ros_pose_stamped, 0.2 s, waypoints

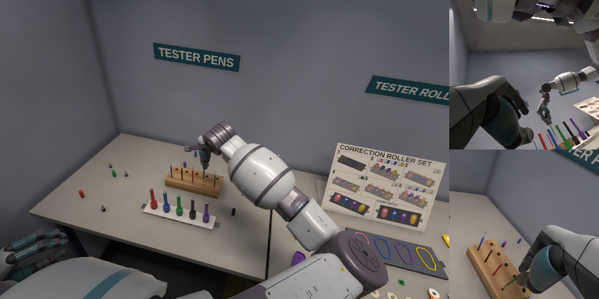R 725 -116 1017, 8 4 -100, 90 43 9, 0, tips 21 43 154, 26 64 155, 9 54 89. L 293 177 966, 78 -57 -26, -21 15 -97, 30, tips 22 -33 154, 30 -83 155, 6 -84 154. Base. Camera 74 -304 1598, 79 13 -60, 23 -97 8
right_pose: {position: {x: 0.7249, y: -0.1156, z: 1.0165}, orientation: {x: 0.530, y: 0.847, z: 0.038, w: 0.021}}
right_gripper: {position: 0.0000}
right_thumb: {thumb_x: 0.0211, thumb_y: 0.0425, thumb_z: 0.1538}
right_index: {index_x: 0.0255, index_y: 0.0636, index_z: 0.1547}
right_middle: {middle_x: 0.0090, middle_y: 0.0539, middle_z: 0.0892}
left_pose: {position: {x: 0.2928, y: 0.1769, z: 0.9662}, orientation: {x: -0.360, y: 0.708, z: -0.543, w: 0.273}}
left_gripper: {position: 0.0297}
left_thumb: {thumb_x: 0.0216, thumb_y: -0.0332, thumb_z: 0.1537}
left_index: {index_x: 0.0296, index_y: -0.0829, index_z: 0.1545}
left_middle: {middle_x: 0.0060, middle_y: -0.0835, middle_z: 0.1544}
base: {forward: 0.0000, left: 0.0000, turn_left: 0.000}

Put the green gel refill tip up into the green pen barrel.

right_pose: {position: {x: 0.7062, y: -0.1089, z: 1.0725}, orientation: {x: 0.530, y: 0.847, z: 0.037, w: 0.021}}
right_thumb: {thumb_x: 0.0222, thumb_y: 0.0491, thumb_z: 0.1520}
right_index: {index_x: 0.0258, index_y: 0.0624, index_z: 0.1538}
right_middle: {middle_x: 0.0090, middle_y: 0.0539, middle_z: 0.0866}
left_pose: {position: {x: 0.2926, y: 0.1770, z: 0.9661}, orientation: {x: -0.360, y: 0.708, z: -0.543, w: 0.273}}
left_gripper: {position: 0.0298}
left_thumb: {thumb_x: 0.0218, thumb_y: -0.0332, thumb_z: 0.1537}
left_index: {index_x: 0.0296, index_y: -0.0832, index_z: 0.1542}
left_middle: {middle_x: 0.0056, middle_y: -0.0835, middle_z: 0.1544}
base: {forward: -0.0001, left: -0.0001, turn_left: 0.000}
